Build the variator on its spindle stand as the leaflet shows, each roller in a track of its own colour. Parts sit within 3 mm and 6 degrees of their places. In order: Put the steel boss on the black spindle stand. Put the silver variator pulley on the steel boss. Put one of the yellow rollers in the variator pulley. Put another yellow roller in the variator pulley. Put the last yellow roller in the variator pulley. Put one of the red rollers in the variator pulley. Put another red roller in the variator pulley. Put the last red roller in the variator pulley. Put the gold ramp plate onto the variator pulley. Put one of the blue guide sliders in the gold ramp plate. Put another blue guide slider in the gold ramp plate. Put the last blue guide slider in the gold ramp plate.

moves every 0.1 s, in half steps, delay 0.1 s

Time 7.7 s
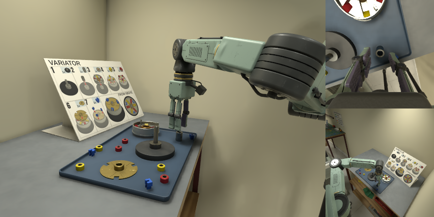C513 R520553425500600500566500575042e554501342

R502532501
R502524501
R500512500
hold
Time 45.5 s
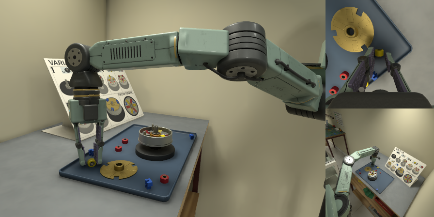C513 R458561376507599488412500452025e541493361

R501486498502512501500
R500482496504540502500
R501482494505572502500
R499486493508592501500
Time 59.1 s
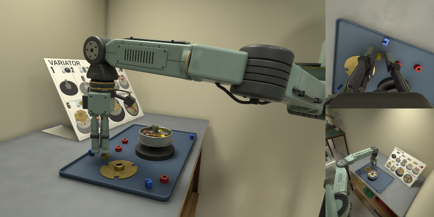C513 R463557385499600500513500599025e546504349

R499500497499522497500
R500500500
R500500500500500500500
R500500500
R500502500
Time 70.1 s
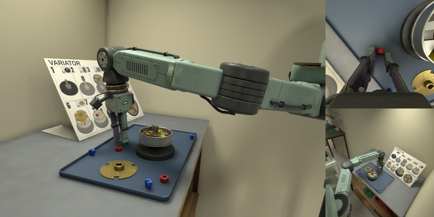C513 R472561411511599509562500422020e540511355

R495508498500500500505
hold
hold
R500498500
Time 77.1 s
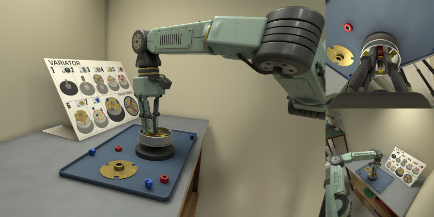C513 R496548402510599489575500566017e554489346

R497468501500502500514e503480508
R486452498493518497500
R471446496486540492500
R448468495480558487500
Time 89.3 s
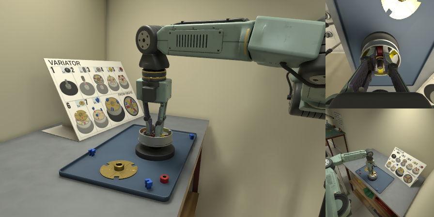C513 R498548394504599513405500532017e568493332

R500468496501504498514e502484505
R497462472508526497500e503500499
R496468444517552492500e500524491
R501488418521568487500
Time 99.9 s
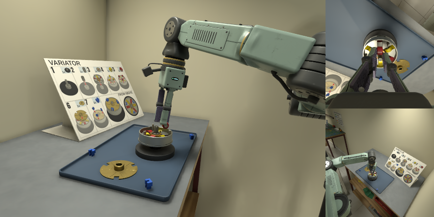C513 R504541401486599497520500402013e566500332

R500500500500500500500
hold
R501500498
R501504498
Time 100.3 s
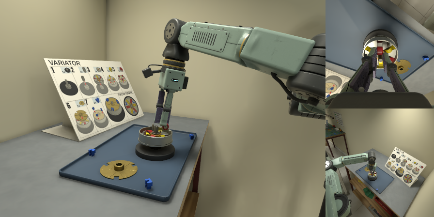C513 R504541400486599497520500402013e566500332

R498508499
R498514499
R498518499
R500520500
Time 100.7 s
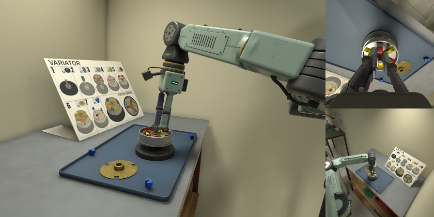C513 R504544400486599497520500402013e565502331

R500520500
R500516500
R500510500
R500506500
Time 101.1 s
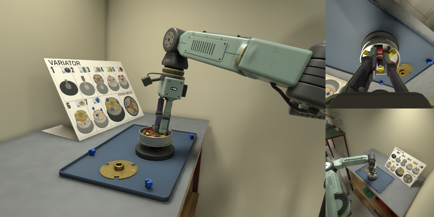C513 R504547400486599497520500402013e565504331

hold
hold
R500500500500500500510
R500500500500500500504
hold
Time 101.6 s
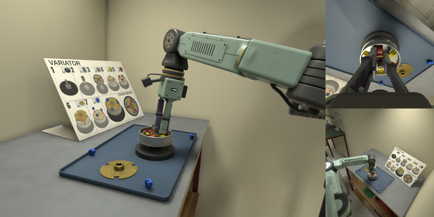C513 R504547400486599497520500402017e565504331

hold
hold
hold
R500498500
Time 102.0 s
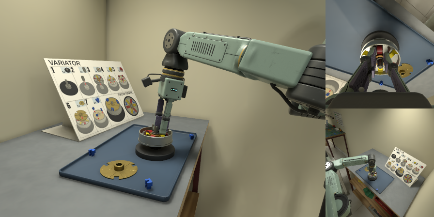C513 R504547400486599497520500402017e565504331

R500484500
R497468497501498498523e504480502
R481452479502492496500e502474505
R462448457502486495500e499476508
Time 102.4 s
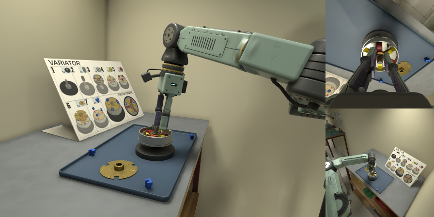C513 R502541398487599497522500403022e566501332

R442470433502480490500e492492508
R429498419502478490500e488504508
R423522412504478491500e483514508
R426536415503480493500e482522507
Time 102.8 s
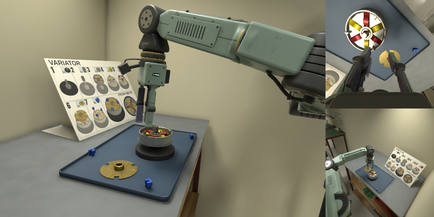C513 R486540380496600499539501408040e563501333

R439558430502482495500e480528506
R453572447501484494500e482534505
R472568468500488496500e488530503
R488548488
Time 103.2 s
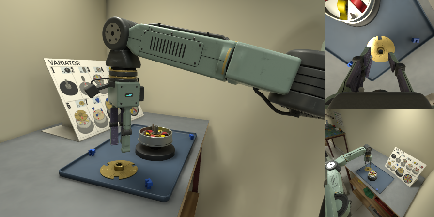C513 R478552371501600500548500412040e559507335

R498524499
R500508500
hold
hold
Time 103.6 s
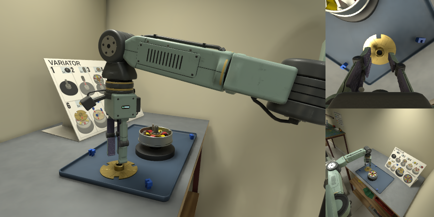C513 R478555370500600500548500412040e559509334

R500506500
R500514500
R500522500502500501500
R500526500
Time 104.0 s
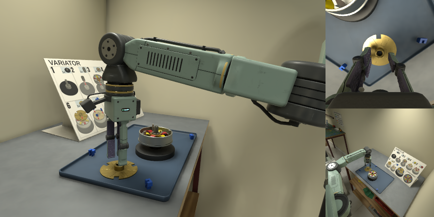C513 R478558370500600500548500412040e559510334

R500524500
R500518500
hold
R500502500
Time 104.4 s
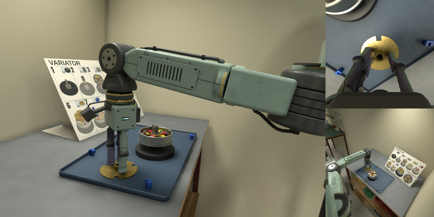C513 R478561370500600500548500412040e560513333

R500500500500500500473
hold
hold
hold
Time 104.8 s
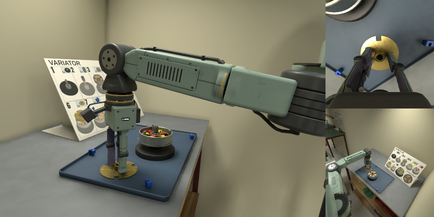C513 R478561370500600500548500412030e560513333

hold
hold
hold
hold
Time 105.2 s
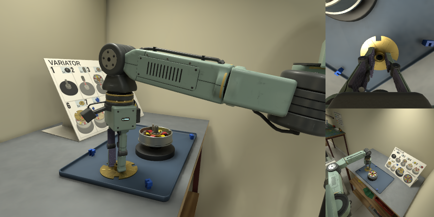C513 R478561370500600500548500412023e560513334

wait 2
R500498500
R500484500
R501462503500504500500
R507430510500512500500e499460506
R517406521498524499500e502444510
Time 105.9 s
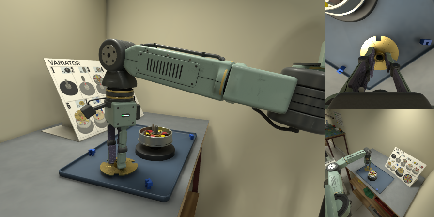C513 R478556371500600501546501411023e559508334

R532404542500538500500e511428509
R547418562500550500500e514436508
R558438578500558500500e511460505
R565460585500562500500e503484503
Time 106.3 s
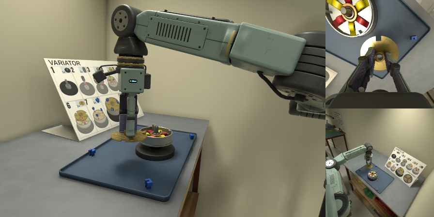C513 R487536383499600500511500401023e562496336

R562484582501562498500e497498503
R556502572501562498500e492508503
R537520549501544498500
R518530523501524498500
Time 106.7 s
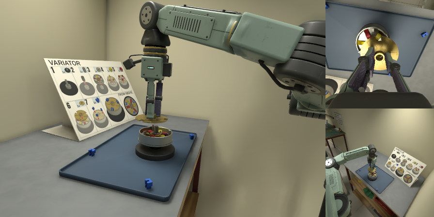C513 R498535397499600500473499404023e561497336

R506524507
hold
hold
hold
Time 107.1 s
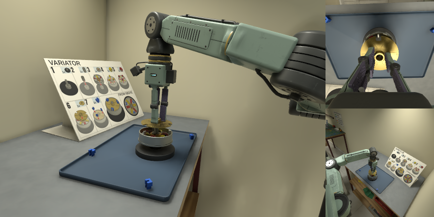C513 R500538399500600500466500406023e561499336

R499504502500502500500
R499510502
R500516500
R500520500
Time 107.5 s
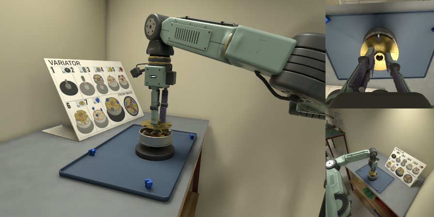C513 R499541399500600500466500406023e560501335

R500522500
R500520500e504504495
R500516500
R500512500
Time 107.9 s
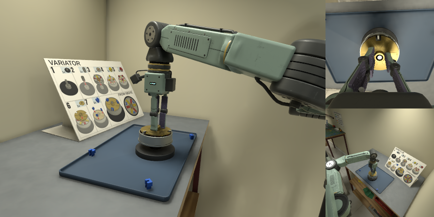C513 R499545399500600500466500406023e561502335

hold
R500502500
hold
hold
R500502500500500500510
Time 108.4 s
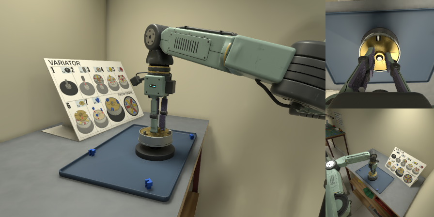C513 R499546399500600500466500406024e561503335

R500502500500500500508
hold
hold
hold
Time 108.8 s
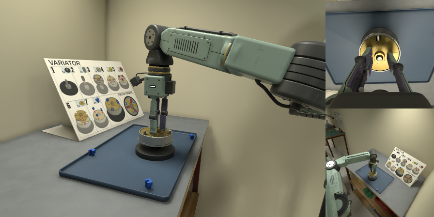C513 R499546399500600500466500406032e561503335

hold
hold
hold
R500482500
R505464504500496500500
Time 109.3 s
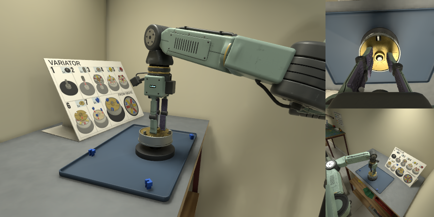C513 R499545399500600500466500406032e560502335

R527460527500482500497e504470506
R554468552500464500500e505462509
R574486571500456500500e504464511
R584504583500456500500e499470513
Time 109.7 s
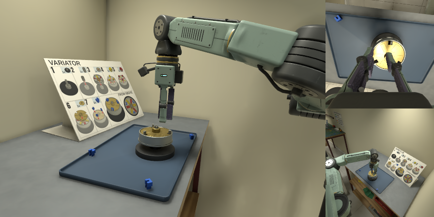C513 R509538408499600500487500401028e561495336

R589522585501458498500e493472516
R586532583501458498500e487474520
R575550572501458498500e483482523
R561564560503462499500e473510521
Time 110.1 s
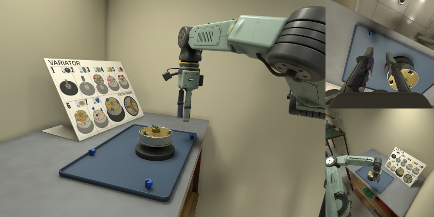C513 R527545425499600499518499402029e559490341

R538560538503474499500e469540511
R515544515503488499500e480540502
R503524503e492522499
R502508501
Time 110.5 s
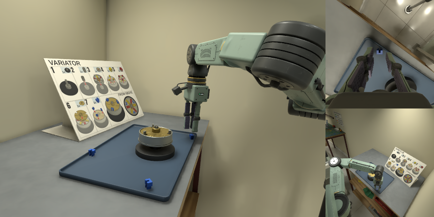C513 R532555430500600500530500405028e554496342

R500502500500500500500
R500500500
hold
R500500500500500500497
R500504500
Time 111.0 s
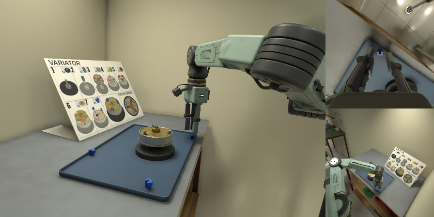C513 R532555430500600500530500405028e554496342

R500510500500502500495
R500518500
R498522499
R497518501
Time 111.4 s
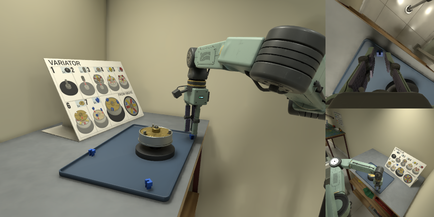C513 R532558430500600500529500404023e554498342

R499512502
R502506501
hold
hold
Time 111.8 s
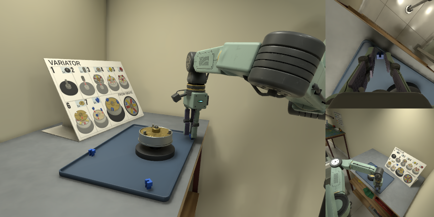C513 R532560430500600500529500404023e553499342

R500500500500500500493
hold
hold
hold
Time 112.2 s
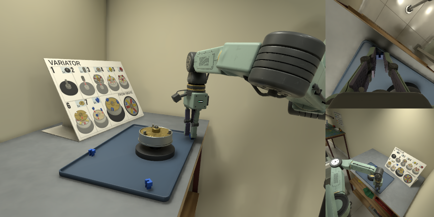C513 R532560430500600500529500404016e553499342

R498500499500500500493
hold
hold
R500500500500500500504
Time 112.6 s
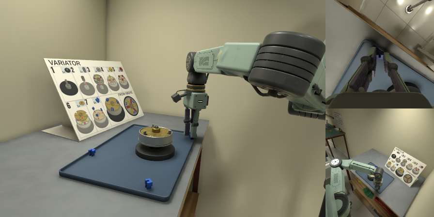C513 R532560430500600500529500404016e553499342

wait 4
R500484500
R496464498500494500500
R485442489500472500500e518460499
R469428480500450500500e525450498
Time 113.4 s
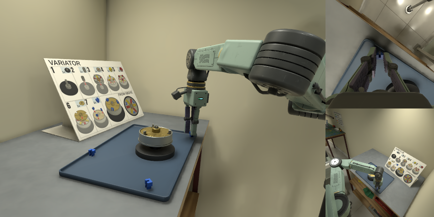C513 R531555430500600500533500406016e555495342

R452432470500432500500e525456498
R438446462501424498500e511490496
R430462456500422500500e504500495
R424472454500422500500e506488501
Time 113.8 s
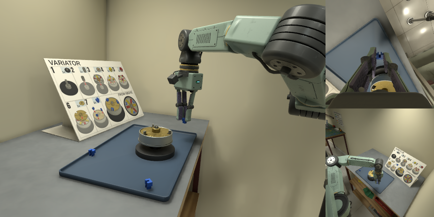C513 R520541423500600501575500434016e558490341

R424480454498422499500e508474506
R426484455499420502500e504482506
R433492458499422502500e492508503
R444502464499426502500e489512504
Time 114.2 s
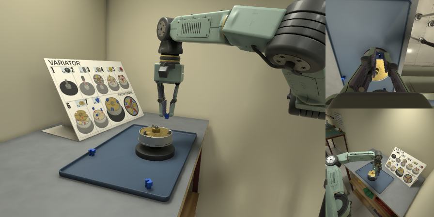C513 R504537413500600501599500487016e559488342

R462514477499444502500
R479516489499464502500
R493512497
R498506499500496500500
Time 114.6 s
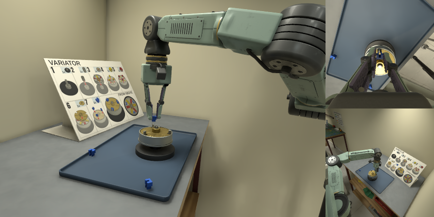C513 R497539409500600500597500523016e558489342

hold
hold
hold
R503502499
R503506497
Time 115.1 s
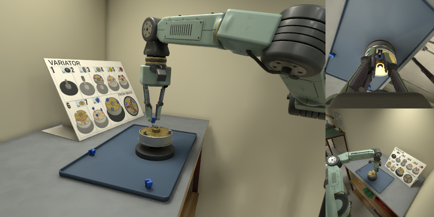C513 R497540409500600501597500524016e558489342

R502510496
R501510498
R501510503
R500510504
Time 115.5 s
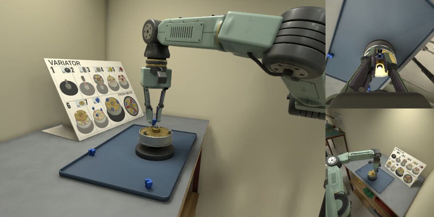C513 R497542408500600500597500524016e558490342

R498512504
R499512502
R500510500
R501510498
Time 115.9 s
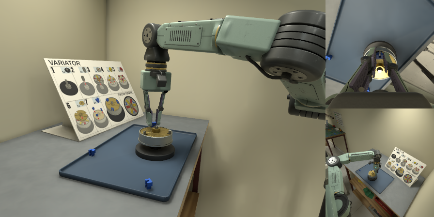C513 R497544409500600500597500524016e557492342

R501512498
R500500500
R499492502
hold
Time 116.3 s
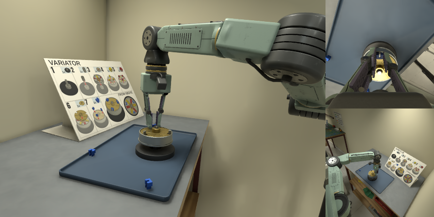C513 R497544409500600501597500524016e557492341

hold
hold
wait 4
R500496500
R500492500
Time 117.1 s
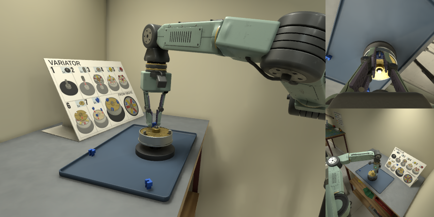C513 R497544409500600500597500524016e557492341

R501492498
hold
R500500500
R499502502498500499500
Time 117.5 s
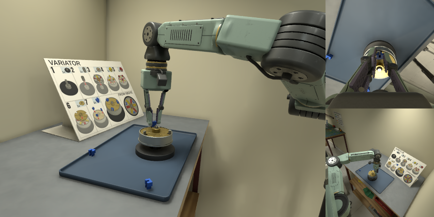C513 R497543409500600501597500524016e558491341

R499506502
R499508502
R500510500
R499512497
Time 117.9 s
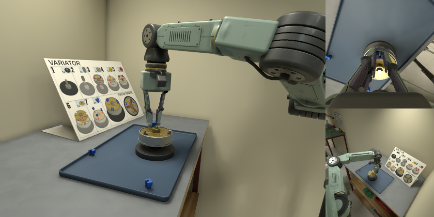C513 R497545409500600500597500524016e557492342

hold
hold
hold
R500500500500500500510
R500500500500500500507
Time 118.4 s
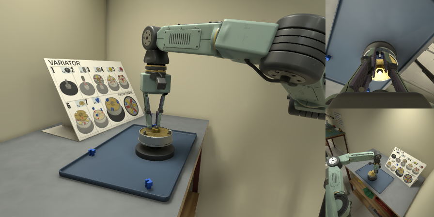C513 R497545409500600500597500524016e557493341

hold
hold
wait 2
R500498500
R500484500
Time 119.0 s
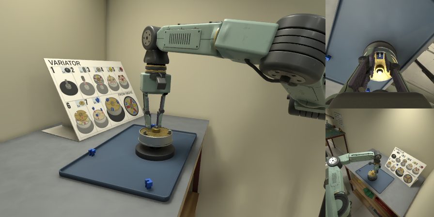C513 R497545409500600500597500524023e557493341

R495470498500504500506
R463470484500518500500e491494511
R427480466500534500500e476506520
R403496453500540500500e466516527
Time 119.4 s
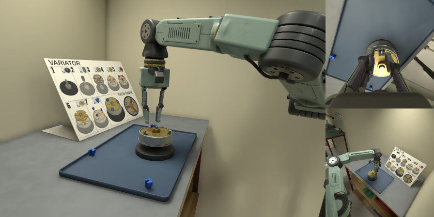C513 R492540406500600500599500515029e554492344

R396512448500538500500e460526531
R391522446499538502500e455530537
R395528450499536502500e455530544
R406542455499536502500e459534543
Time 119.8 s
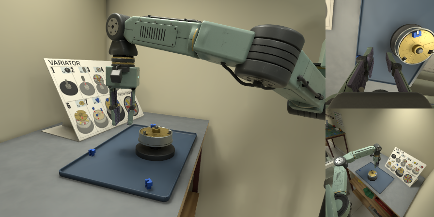C513 R467543394501600501599499483029e545498353

R421554461498536504500e463534539
R449554476498524504500
R478542490498512504500
R495524498
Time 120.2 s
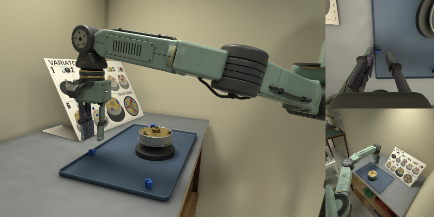C513 R455553389501600500594499466029e539505358

R498508499
hold
hold
R500506500500500500497
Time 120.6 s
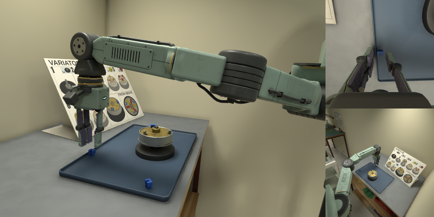C513 R455555389500600500594500465029e539505358

R501510498500500500494
R501518498
R500520500
R500520500500502500500
